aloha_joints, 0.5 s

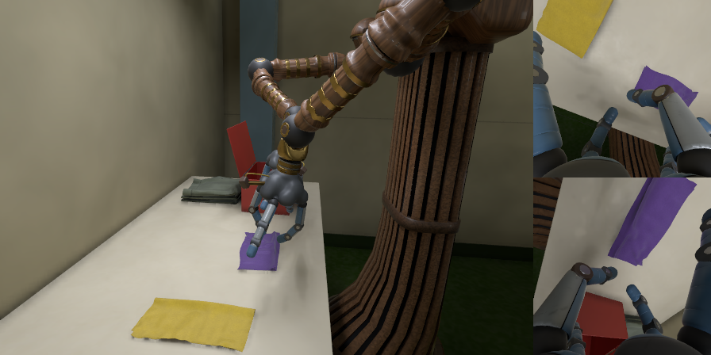R joints -4 87 -114 113 69 -78 137, 427 169 156, 20 -6 -98, 94 -25 21, 30, tips 0 -25 179, 146 0 158, 0 25 179, -143 0 160. L joints 88 104 -132 133 -121 41 39, 423 464 156, 20 -6 -98, 94 -27 21, 31, tips 0 25 179, 146 0 157, 0 -25 179, -146 0 158. Torso joints 452. Base. Camera 373 1265 534, 8 -96 -27, -100 -9 2
[1.536, 1.807, -2.303, 2.329, -2.107, 0.712, 0.674, 0.16, 0.000, 0.025, 0.179, 0.146, 0.000, 0.157, 0.000, -0.025, 0.179, -0.146, 0.000, 0.158, -0.073, 1.522, -1.993, 1.968, 1.198, -1.357, 2.399, 0.15, 0.000, -0.025, 0.179, 0.146, 0.000, 0.158, 0.000, 0.025, 0.179, -0.143, 0.000, 0.160, 0.452, 0.000, 0.000, 0.000]

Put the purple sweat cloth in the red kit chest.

[1.508, 1.845, -2.224, 2.198, -1.802, 0.769, 0.480, 0.16, 0.000, 0.025, 0.179, 0.146, 0.000, 0.157, 0.000, -0.025, 0.179, -0.145, 0.000, 0.158, -0.041, 1.545, -1.963, 1.925, 1.288, -1.282, 2.056, 0.15, 0.000, -0.025, 0.179, 0.145, 0.000, 0.158, 0.000, 0.025, 0.179, -0.147, 0.000, 0.157, 0.452, 0.000, 0.000, 0.000]
